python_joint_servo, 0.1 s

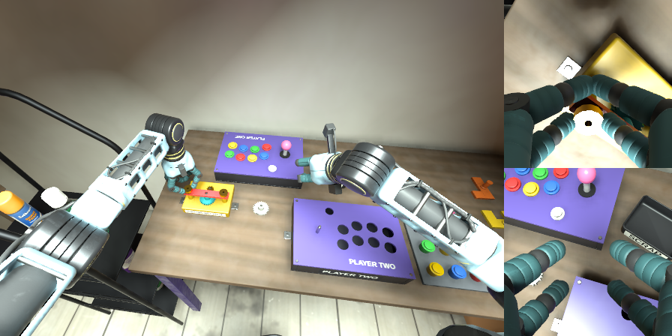R joints 17 49 -30 132 25 -81 136, 492 -209 218, 65 4 -76, 6 -100 0, 33, tips 19 -25 131, 19 24 131, -19 24 131, -19 -24 131. L joints 52 9 -43 52 38 -91 142, 582 143 82, 0 0 -100, 44 -90 0, 0, tips 19 8 127, 19 -3 125, -19 -17 130, -19 18 131. Torso joints 785. Base. Head -7 50. Camera 131 -10 681, 63 -8 -77, -12 -99 0
right.servo_j([0.290, 0.859, -0.520, 2.302, 0.433, -1.416, 2.375])
right.gripper.move(0.033)
right.move_thumb(0.019, -0.025, 0.131)
right.move_index(0.019, 0.024, 0.131)
right.move_middle(-0.019, 0.024, 0.131)
right.move_ring(-0.019, -0.024, 0.131)
left.servo_j([0.906, 0.158, -0.757, 0.900, 0.657, -1.589, 2.475])
left.gripper.move(0.000)
left.move_thumb(0.019, 0.008, 0.127)
left.move_index(0.019, -0.003, 0.125)
left.move_middle(-0.019, -0.017, 0.130)
left.move_ring(-0.019, 0.018, 0.131)
torso.move(0.785)
base.move(0.000, 0.000, 0.000)
head.move(-0.120, 0.879)

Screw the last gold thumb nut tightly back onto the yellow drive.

right.servo_j([0.289, 0.861, -0.519, 2.304, 0.434, -1.415, 2.375])
right.move_middle(-0.019, 0.024, 0.132)
left.servo_j([0.951, 0.149, -0.850, 0.864, 0.729, -1.559, 1.829])
left.gripper.move(0.015)
left.move_thumb(0.019, 0.018, 0.131)
left.move_index(0.019, -0.018, 0.131)
left.move_middle(-0.019, -0.017, 0.131)
left.move_ring(-0.019, 0.017, 0.131)
